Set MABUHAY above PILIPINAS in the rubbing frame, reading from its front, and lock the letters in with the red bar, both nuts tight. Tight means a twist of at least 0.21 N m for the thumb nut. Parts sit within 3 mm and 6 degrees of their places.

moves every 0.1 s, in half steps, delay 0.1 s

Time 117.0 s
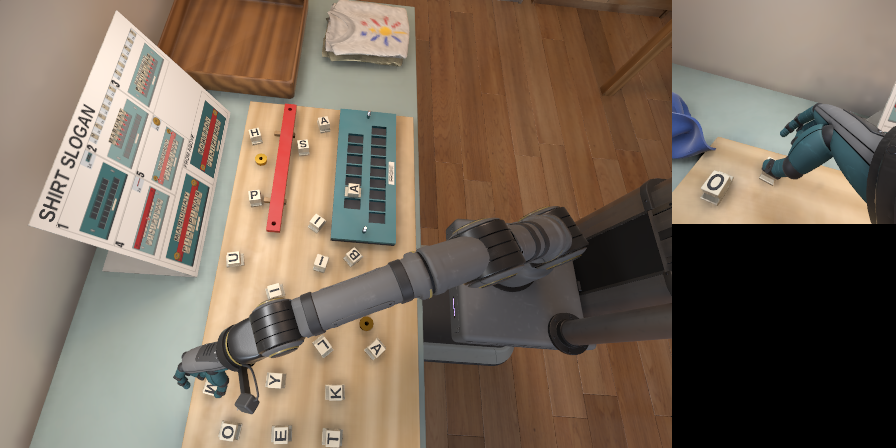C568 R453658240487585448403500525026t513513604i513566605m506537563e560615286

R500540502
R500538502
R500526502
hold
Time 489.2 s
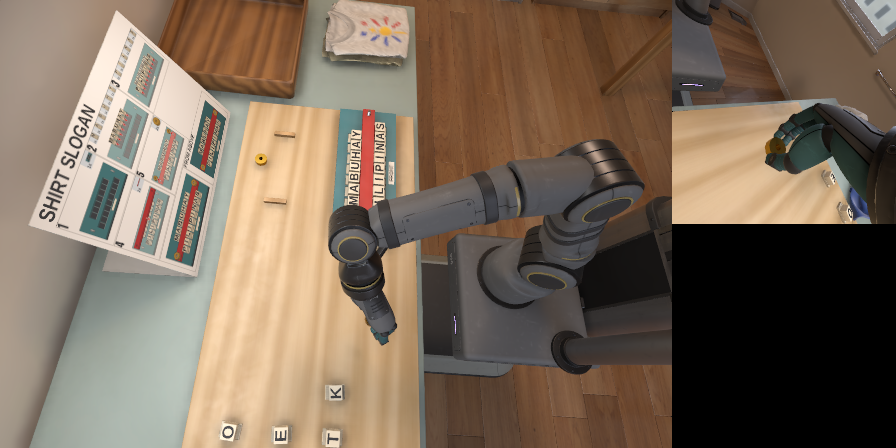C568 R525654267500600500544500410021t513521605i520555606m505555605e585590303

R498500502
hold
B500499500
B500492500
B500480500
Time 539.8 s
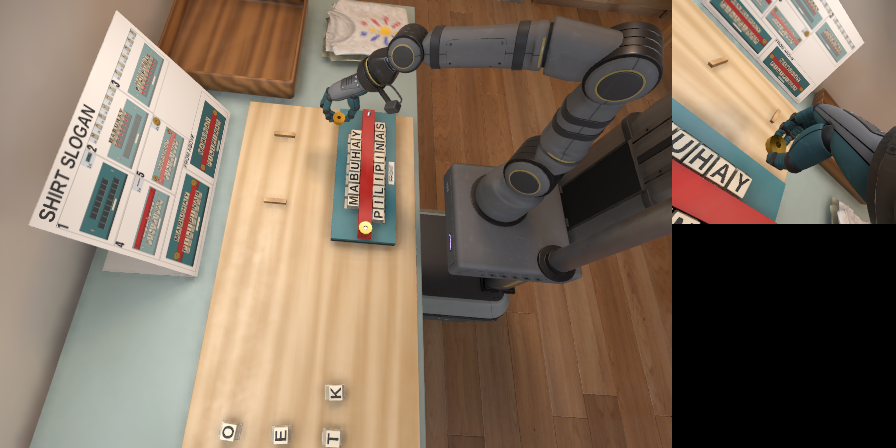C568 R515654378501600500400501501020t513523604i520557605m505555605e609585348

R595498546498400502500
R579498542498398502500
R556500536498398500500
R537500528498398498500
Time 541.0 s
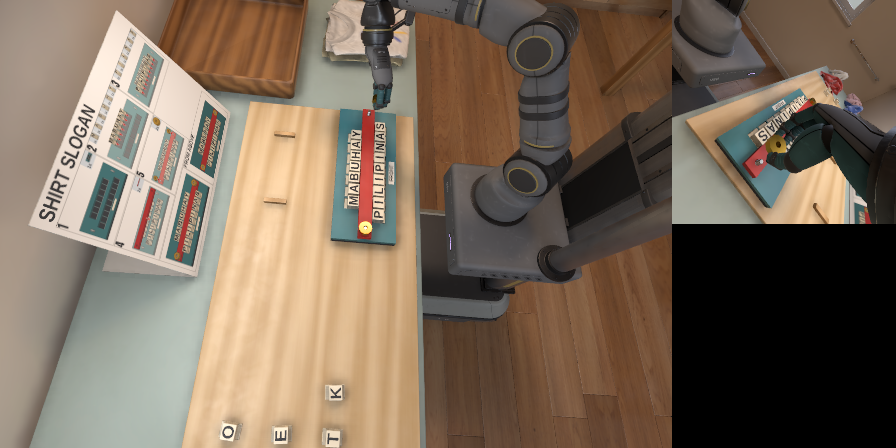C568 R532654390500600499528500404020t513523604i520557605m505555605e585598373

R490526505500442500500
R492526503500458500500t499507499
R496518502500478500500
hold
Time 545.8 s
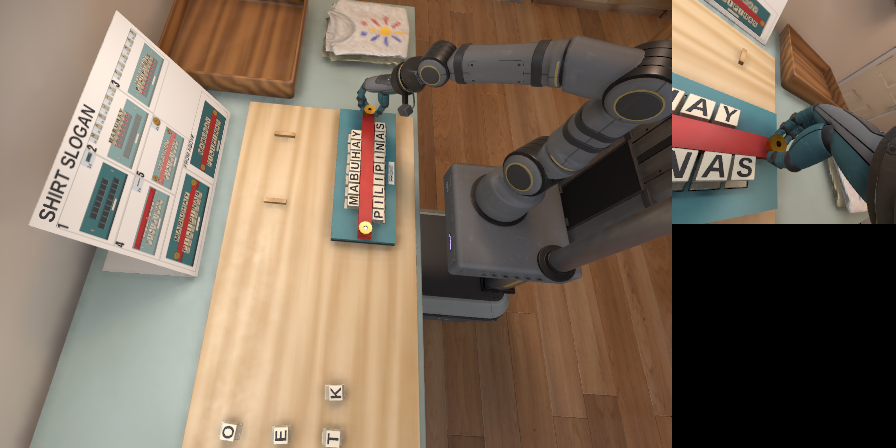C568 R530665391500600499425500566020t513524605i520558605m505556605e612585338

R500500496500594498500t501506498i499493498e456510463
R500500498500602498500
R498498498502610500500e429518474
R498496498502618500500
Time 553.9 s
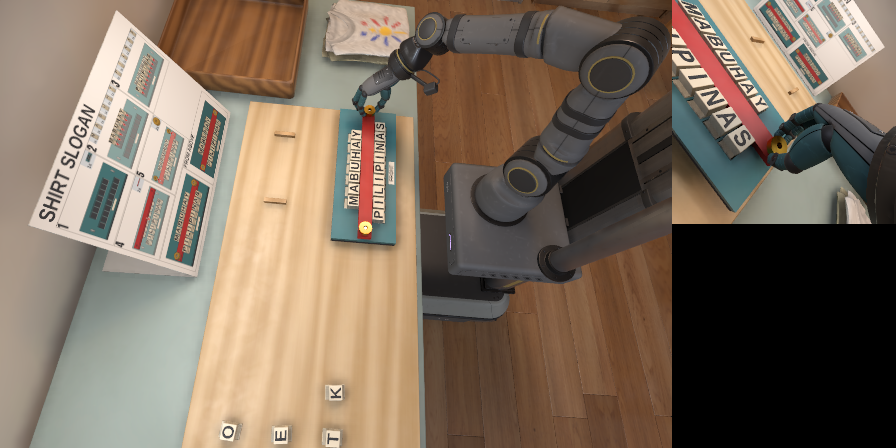C568 R530665391501600499400501503020t511523604i520556606m505556605e611585348

R500498500502594502500
R500498500502580502500
R500498498502574500500
R500500500500572500500
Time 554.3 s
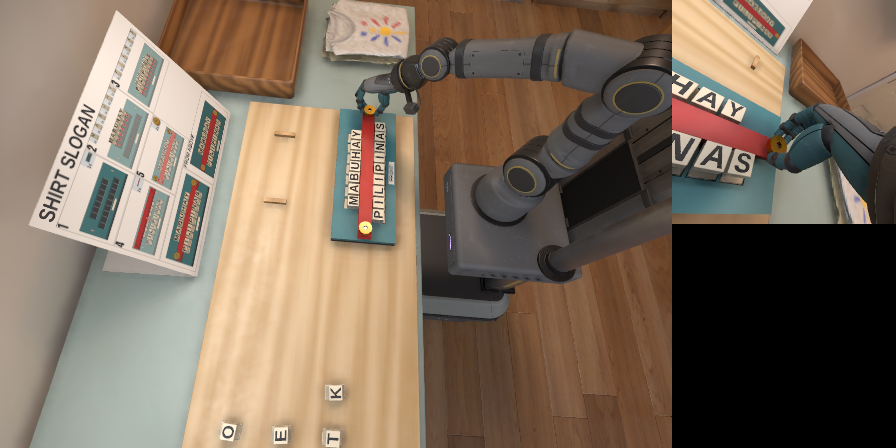C568 R530665391500600500416500554020t512523604i520557606m505556605e613585341

R500500500500576500500
R500500498500586498500e468504481
R500502498502596498500
R500502498502598498500
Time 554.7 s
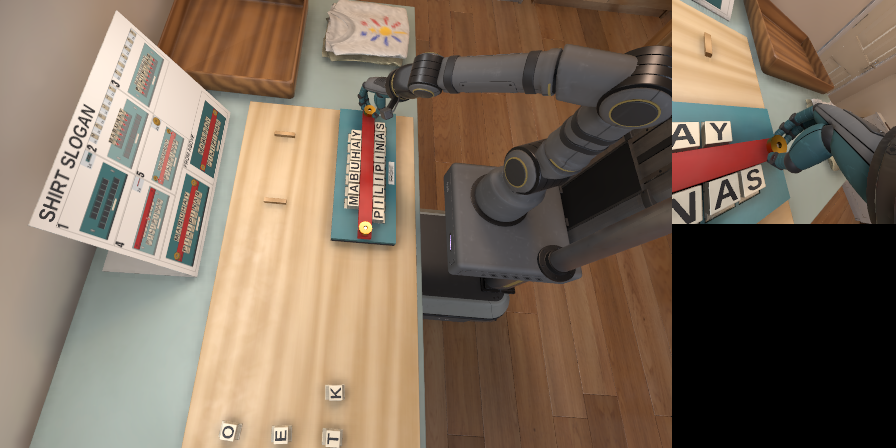C568 R530665391500600499454501589020t512524604i520557606m505556605e609586338

R500498500502594500500e478506635
R498496500502602502500t503506498m500495498
R498496502502614502500
R498500502502624498500
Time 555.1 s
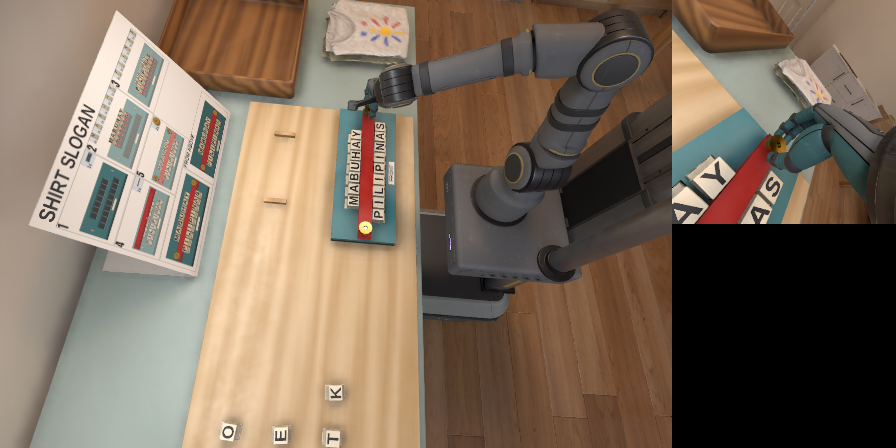C568 R530665391499600499516501599020t513523604i520557606m505555605e602589363

R498500500502628496500e404560581
R498500500500628496500t502509498m500497499
R498500500500628498500e420548519
R500500500500628498500e428536490
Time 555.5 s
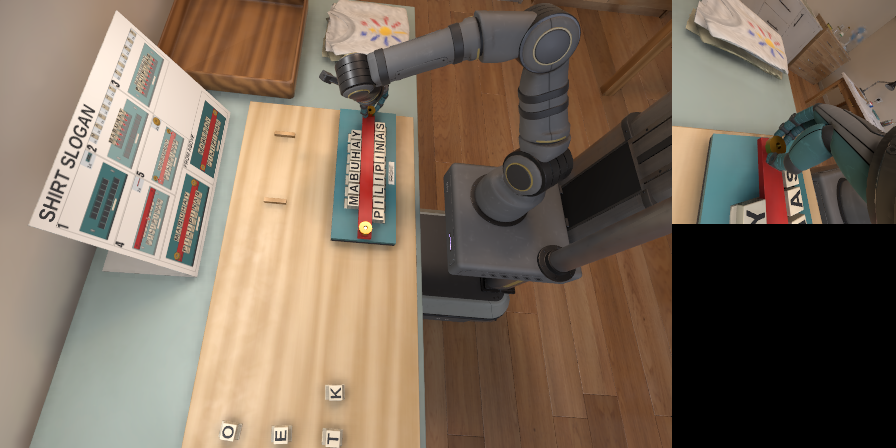C568 R530665391499600499581501558020t512522604i520556605m505554605e586598374

R500500500500626498500e439526476
R500500502500608498500e452520481
R500498502500586498500e463514476
R500498502500556500500e475506477
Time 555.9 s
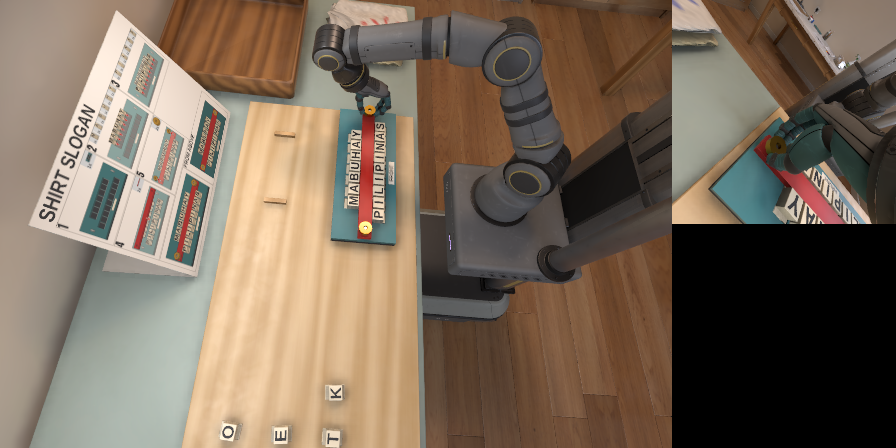C568 R530665391500600500600500493020t512522604i520555605m505554605e577602370

hold
hold
R500498502500502500500
hold
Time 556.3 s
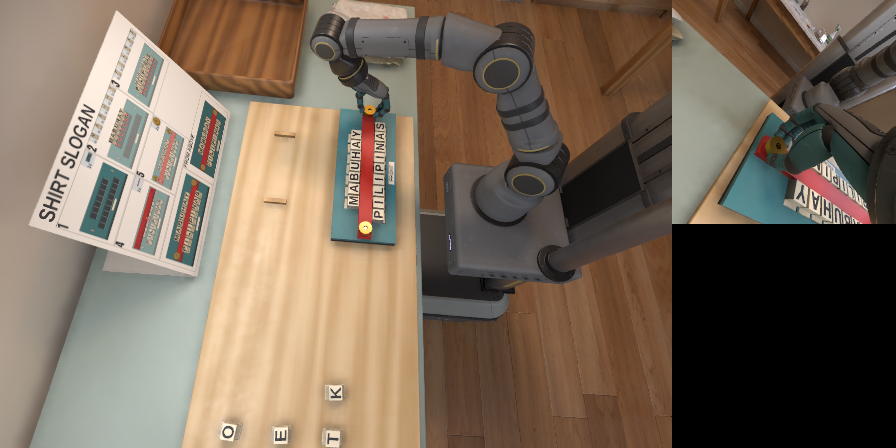C568 R530665391500600500598500481020t512522604i520555605m505554605e575602368

hold
R500500500500494500500t503508499m500498500
R500500500500484500500t501504500i500498500m500499500e498496486
R500498500500464500500t500499500i500501500m500500499
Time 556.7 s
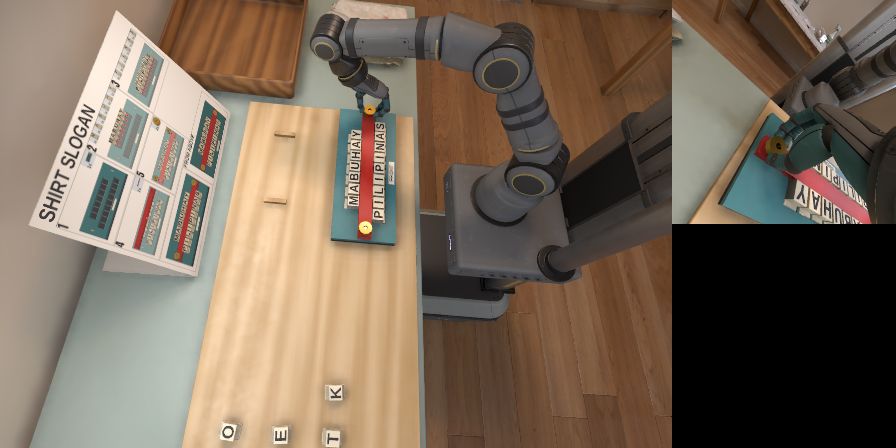C568 R530665391500600500598500482021t512522604i520555605m505554605e575603367

R500498502500442500500i500501500m500501500
R500500502500414500500t500498500i500502500m500502500
R500500500500392500500t500498500i500502500m500503500
R500500500500378500500t500497500i500503500m500504500
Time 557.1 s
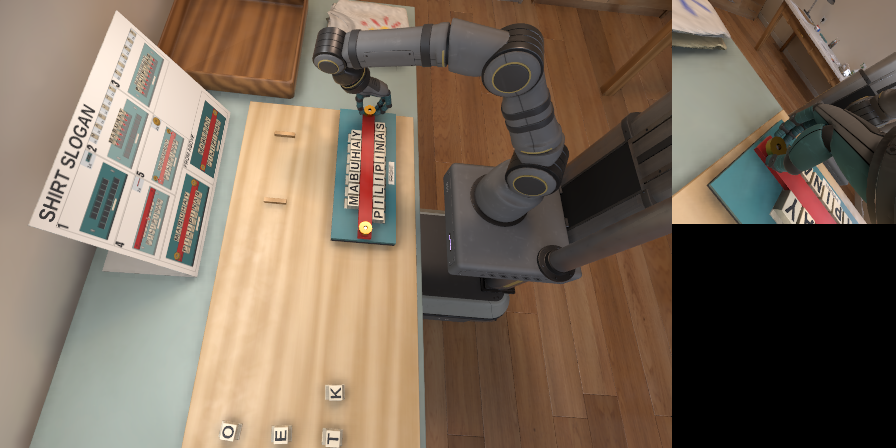C568 R530665391500600500598500521025t512520605i520557606m505556605e577600363

R500498500500374500500
R500498500500372500500i500503500
R500498500500372500500m500502500
R500498500500372500500
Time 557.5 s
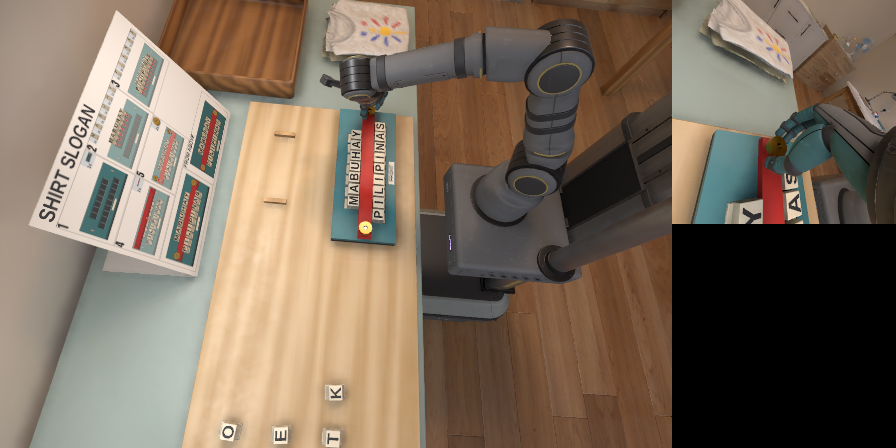C568 R530665391500600500545500589031t512517605i520561606m505560605e592590354

R502498500500374500500t501500500
R502498500500374500500
R502500500500376502500
R500500500498384502500
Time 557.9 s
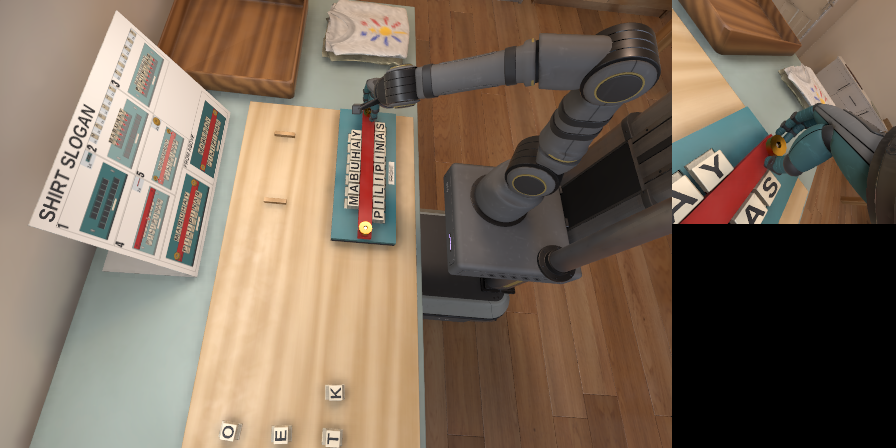C568 R530665391501600500478500598031t513517605i520561606m505561605e605586348

R498498502498396502500
R498498504500412502500
R496498504500424502500
R498498502500432500500
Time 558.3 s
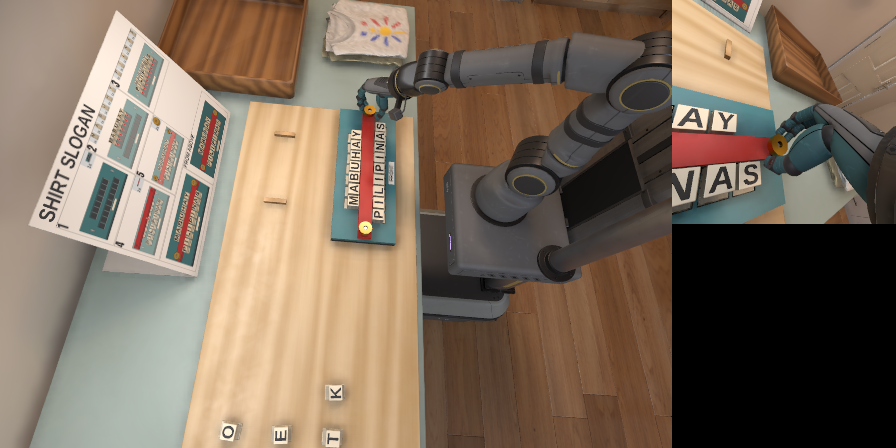C568 R530665391500600500424500566031t513517605i520561606m505561605e615585345

R498498502500434500500
R500500502500432500500
R500502502498424500500
R498500500498410500500
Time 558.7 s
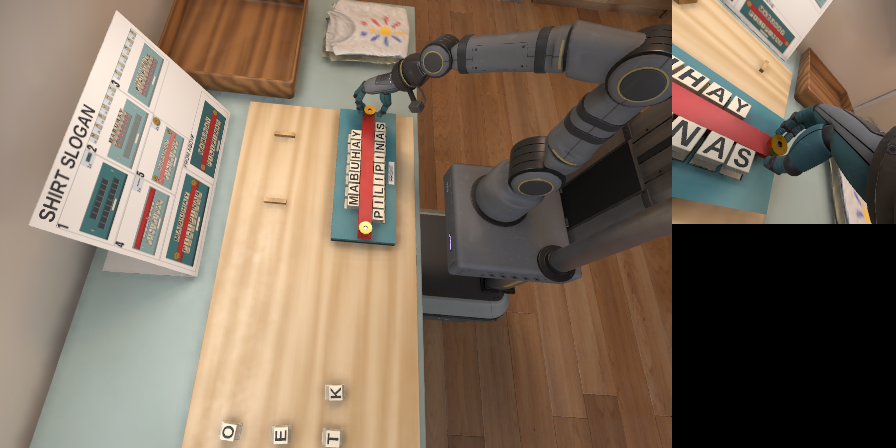C568 R531665391501600500403501524031t513517605i520561606m505561605e616585349

R496498500500394502500
R496498500500382502500
R496498502500374502500
R496500502498372502500e394530546
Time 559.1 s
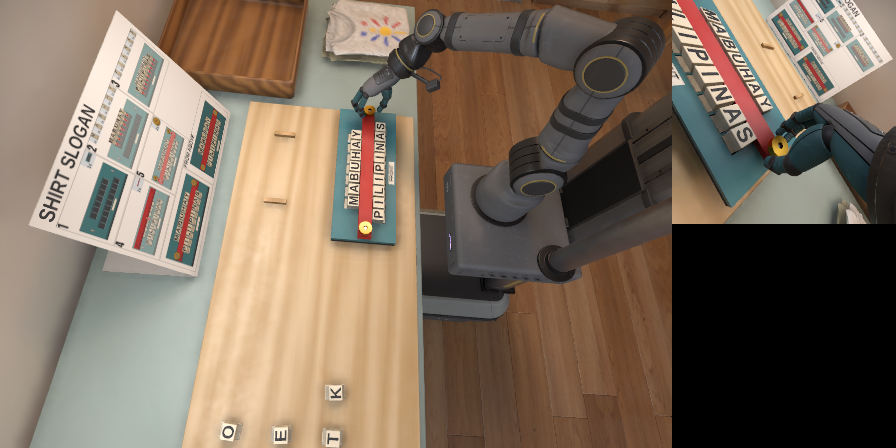C568 R530665391501600501410501456031t513517605i520561606m505561605e601587353

R498500500498372500500
R500502500498372500500
R500502500500372500500
R500502500500372500500
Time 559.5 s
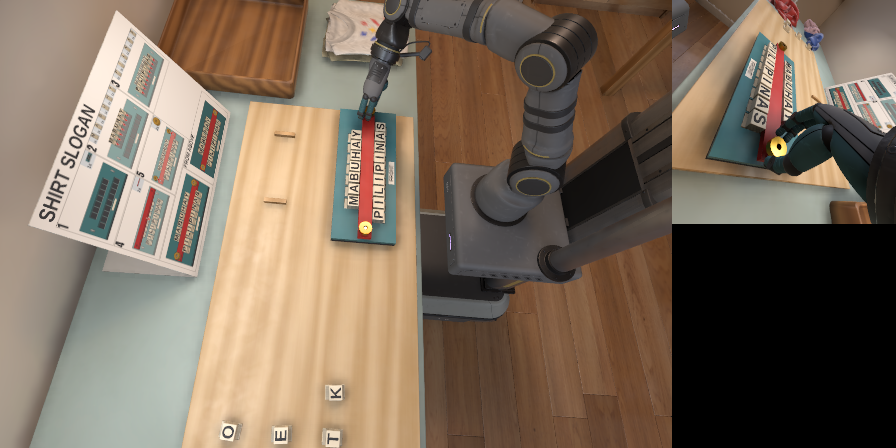C568 R530665391500600500459500409031t513517605i520561606m505561605e588592360

R500500500500372498500
R500500500500372498500
R500500500500376498500
R500500500500394500500e477522511
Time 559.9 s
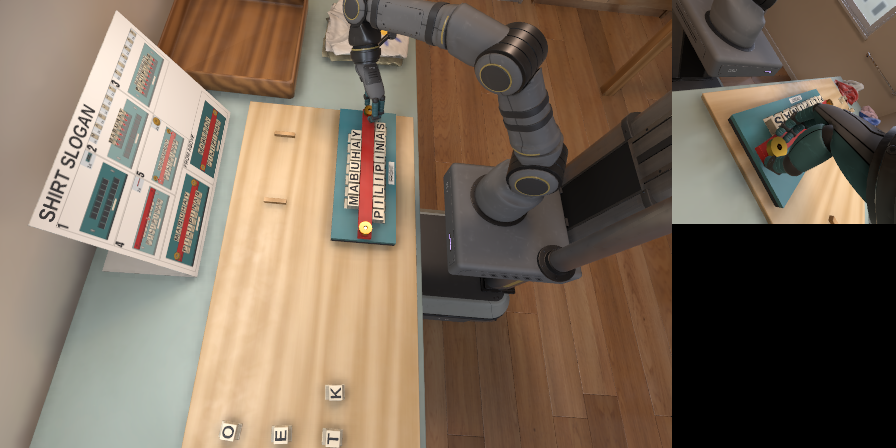C568 R530665391500600500546500411031t513517605i520561606m505561605e575602365

R498500498500416500500e494512515
R498500500500450500500
hold
R500500500
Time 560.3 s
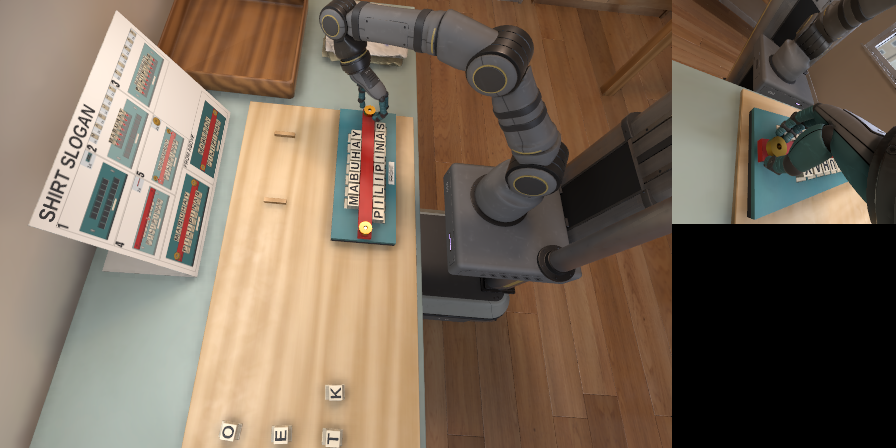C568 R530665391500600500576500435031t513517605i520561606m505561605e574604367

hold
R500498500500500500500
Rt500503500i500496500m500498500
Rt500505500i500494500m500496500
R500500500500502500500t500505500i500494500
R500500500500504500500t500505500i500494500m500496501
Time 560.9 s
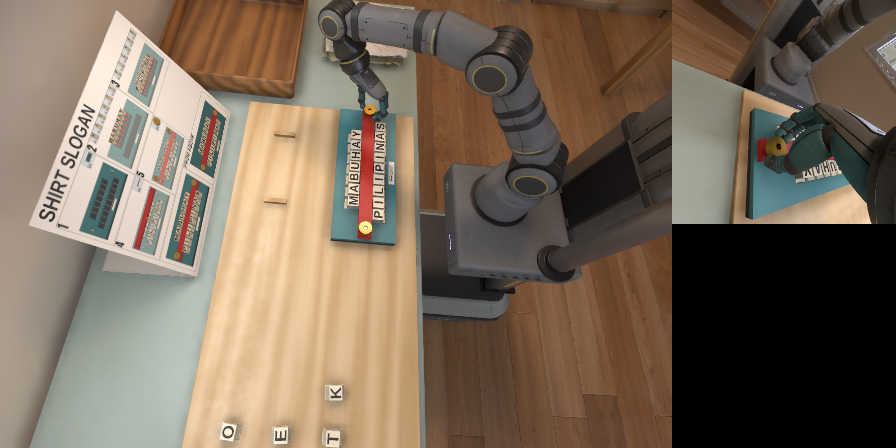C568 R530665391500600500576500436025t513520605i520557606m505559605e574604367

R500500500500506500500t500499500i500499500m500496501
R500500500500508500500t500499500m500495500
R500500502500514500500t500502499i500496499m500499499
R500500502500532500500t500507499i499494499m500498499
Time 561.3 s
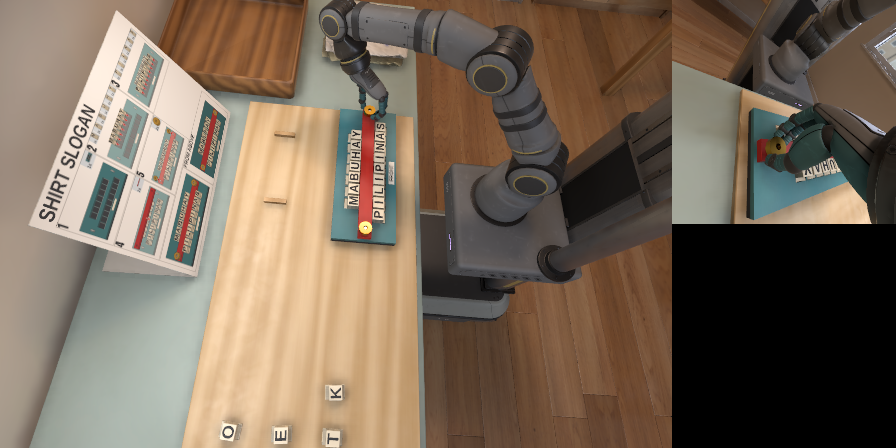C568 R530665391500600500574500433023t513520605i520556606m505555606e574604367

R500500502500556500500t500509499m500498499
R500500502500586500500t501508499m500497499
R500500500500608500500
R500500500500622500500t503508498i499494498
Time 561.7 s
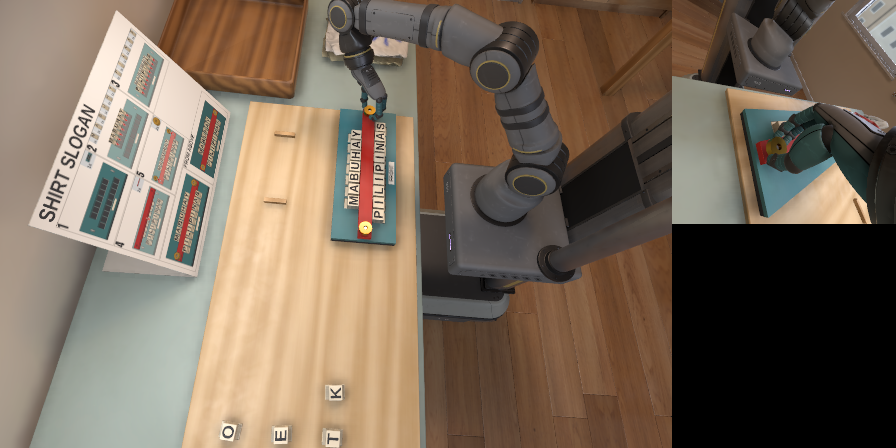C568 R530665391500600500543500410021t511522605i520555606m505555605e578601368

R500500500500626500500m500496498
R500500502500628500500t504509497
R500498502500628500500t504509498
R502498502500628500500m500497499
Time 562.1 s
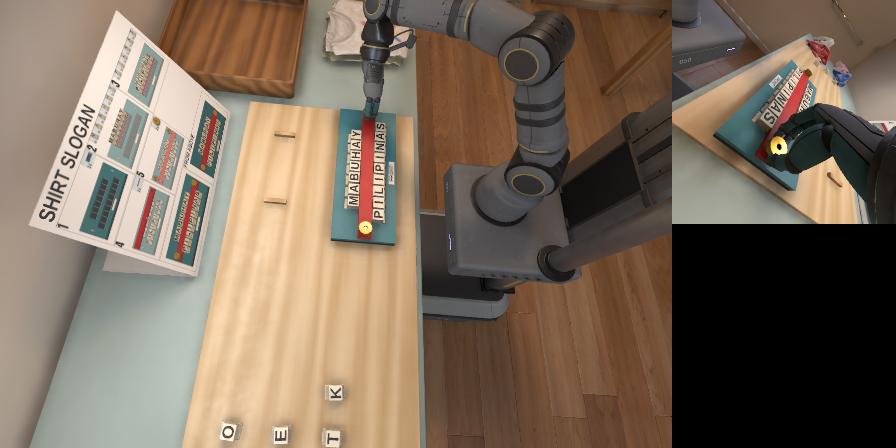C568 R530665391500600500467500405021t512522604i520555606m505555605e590593364

R502498500500628500500
R502500500500628502500
R502500500500626502500
R502500500500622500500
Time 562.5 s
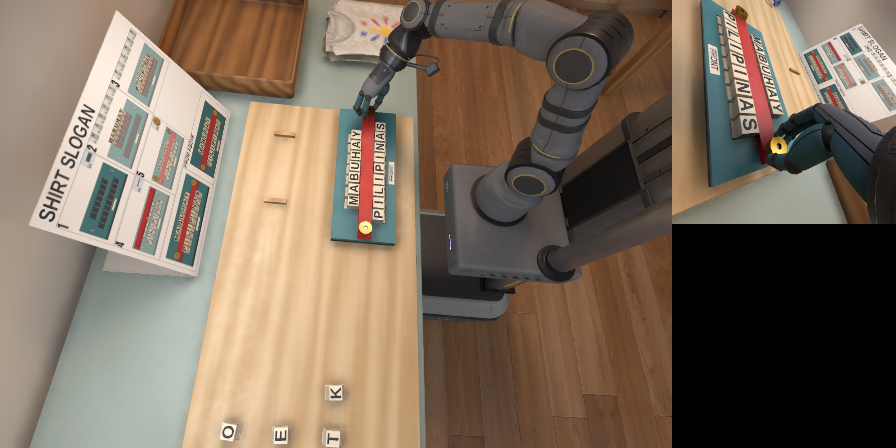C568 R530665391500600500410500457021t512522604i520555606m505555605e605586354

R502500500500616500500
R502500500502602500500
R502500498502586500500
R500500498502572500500
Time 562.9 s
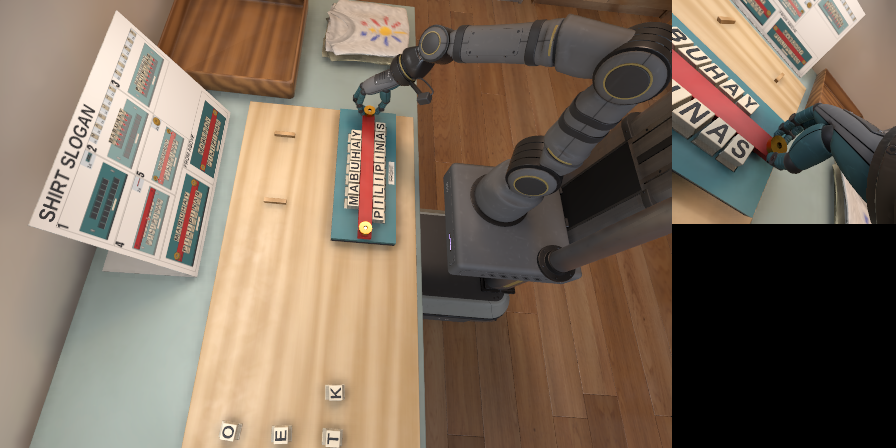C568 R530665391500600499403501525020t513523604i520556606m505556605e615585347

R500500498502566500500
R500500498502566500500
R500500498502570500500i499491498m500495499
R500500498500578498500
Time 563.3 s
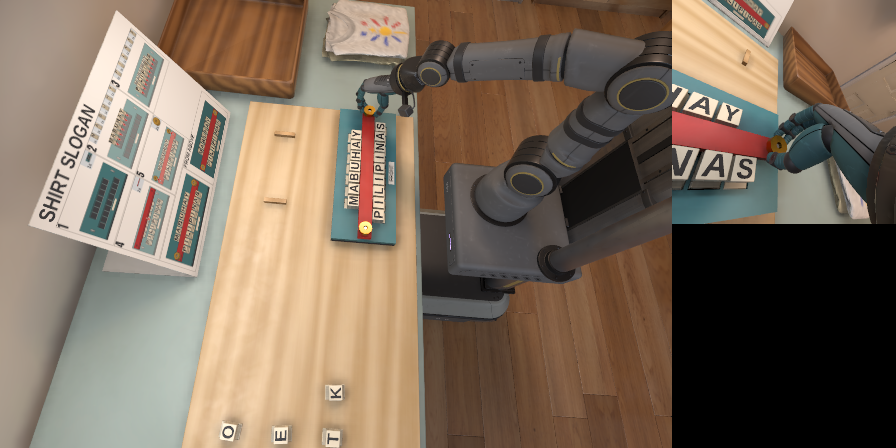C568 R530665391500600499422500563020t513523604i520556606m505556605e614585343

R500500500502590498500
R500500500502606498500
R500500500504618500500
R498498500502626500500
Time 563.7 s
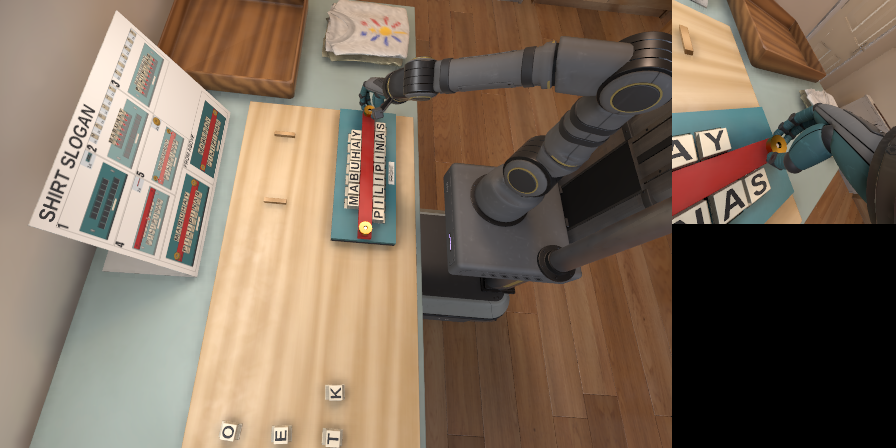C568 R530665391500600499470501595020t513523604i521556606m505555605e607585347

R498498500502628500500
R498500500502628498500
R498500498502626498500
R498500498500626496500
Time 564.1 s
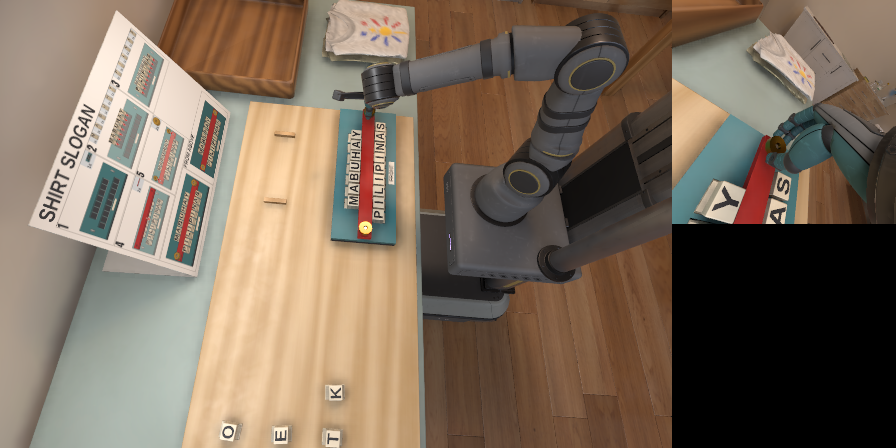C568 R530665391499600499547501588020t513522605i521555606m505555605e591591359

R498500500500628498500
R498500500500628498500
R500500500500624498500
R500500500500606498500e457534511
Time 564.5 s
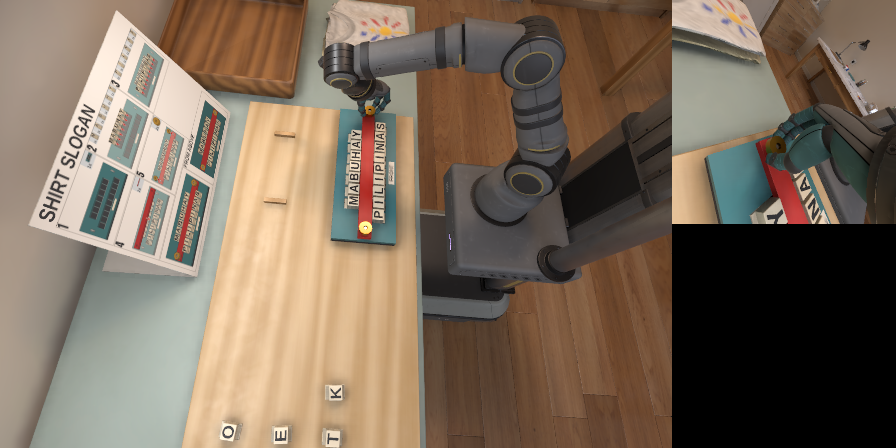C568 R530665391499600500596501529020t513522604i521555606m505555605e579600366

R500500502500584498500e467522495
R498498500500550500500
hold
hold
